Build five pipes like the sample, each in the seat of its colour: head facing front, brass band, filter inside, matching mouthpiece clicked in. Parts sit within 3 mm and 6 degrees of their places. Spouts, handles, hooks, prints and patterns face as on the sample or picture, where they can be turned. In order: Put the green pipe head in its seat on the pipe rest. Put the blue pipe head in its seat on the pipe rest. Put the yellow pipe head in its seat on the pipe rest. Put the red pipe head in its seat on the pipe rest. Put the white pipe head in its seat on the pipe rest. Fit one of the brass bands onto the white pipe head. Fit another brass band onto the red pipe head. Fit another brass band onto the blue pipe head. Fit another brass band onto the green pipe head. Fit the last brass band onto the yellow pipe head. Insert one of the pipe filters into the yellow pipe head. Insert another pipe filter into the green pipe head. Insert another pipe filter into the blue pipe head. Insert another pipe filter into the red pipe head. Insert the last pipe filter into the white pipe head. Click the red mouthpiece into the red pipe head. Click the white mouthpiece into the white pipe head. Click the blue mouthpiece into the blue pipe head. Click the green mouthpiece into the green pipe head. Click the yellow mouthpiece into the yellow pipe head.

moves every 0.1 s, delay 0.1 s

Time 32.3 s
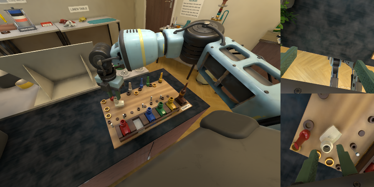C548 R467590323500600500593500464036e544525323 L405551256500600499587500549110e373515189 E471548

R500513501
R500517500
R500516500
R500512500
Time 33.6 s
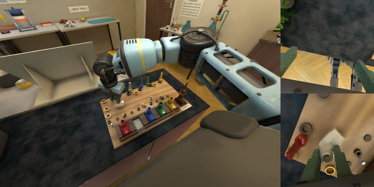C548 R467598323500600501593500463024e544529323 L405552256500600499587500549110e373515189 E471548

R515482486500519500500
R520478482499526500500
R522478479499529500500e521481500
R524480478500531500500e522480499
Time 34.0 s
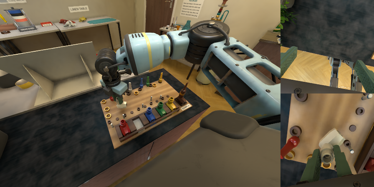C548 R475590317500600500577501436024e552522324 L405552256501600499587500549110e373515189 E471548

R525485477500533500500e523484499
R526491476499534500500e522489499
R526497476499534500500e521491499
R527503476500534499500e518494499
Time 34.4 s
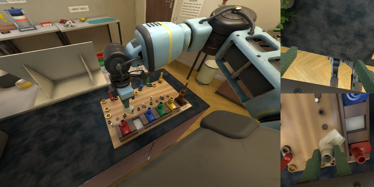C548 R486585307499600500538501407024e561517323 L405551256501600499587500549110e373515189 E471548

R524505478500531500500e514495498
R518506482499525500500
R512504489499516500500
R505502495500507500500
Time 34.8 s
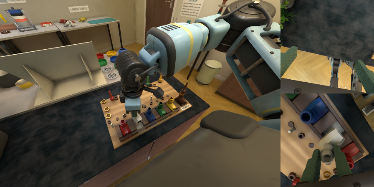C548 R495587298500600500497500400024e567515323 L405551256501600499587500549110e373515189 E471548

hold
hold
hold
R500502501500501500500
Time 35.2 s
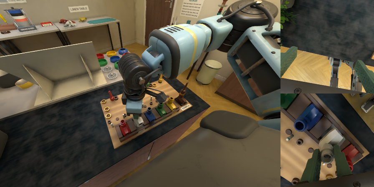C548 R496587297500600501494500400024e567515323 L405551256500600499587500549110e373515189 E471548

R500505501
R500508501500501500500
R500511501
R500512500
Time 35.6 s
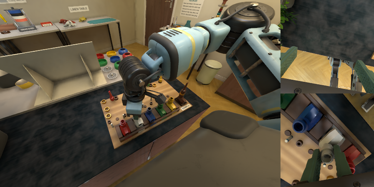C548 R496590298500600500492500400024e566517323 L405551256500600499587500549110e373515189 E471548

R500512500
R500509500
R500506500
hold
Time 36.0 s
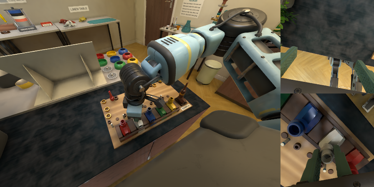C548 R496594298499600501492500400024e566520324 L405551256500600499587500549110e373515189 E471548

R500501500
hold
hold
R500501500500500500511
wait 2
